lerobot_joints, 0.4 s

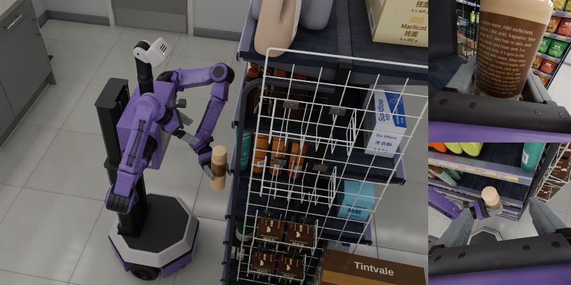R joints 153 77 102 119 78 128 -12, 302 -258 1290, 64 30 -71, 42 -91 0, 94. L joints 116 0 52 123 -43 84 116, 406 -175 981, 61 -79 5, -79 -61 0, 71. Torso joints 676. Camera 560 -1348 2368, -11 69 -71, 98 18 2
{"right_j1.pos": 153.0, "right_j2.pos": 77.1, "right_j3.pos": 102.0, "right_j4.pos": 119.5, "right_j5.pos": 78.1, "right_j6.pos": 127.5, "right_j7.pos": -12.1, "right_grip.pos": 100, "left_j1.pos": 116.4, "left_j2.pos": 0.4, "left_j3.pos": 52.1, "left_j4.pos": 123.2, "left_j5.pos": -43.5, "left_j6.pos": 83.9, "left_j7.pos": 115.6, "left_grip.pos": 75, "t1.pos": 676.2}

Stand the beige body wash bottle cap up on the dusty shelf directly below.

{"right_j1.pos": 153.0, "right_j2.pos": 76.9, "right_j3.pos": 102.0, "right_j4.pos": 119.4, "right_j5.pos": 78.1, "right_j6.pos": 127.5, "right_j7.pos": -12.1, "right_grip.pos": 100, "left_j1.pos": 115.8, "left_j2.pos": 2.2, "left_j3.pos": 51.0, "left_j4.pos": 117.7, "left_j5.pos": -42.9, "left_j6.pos": 76.9, "left_j7.pos": 120.3, "left_grip.pos": 55, "t1.pos": 675.8}
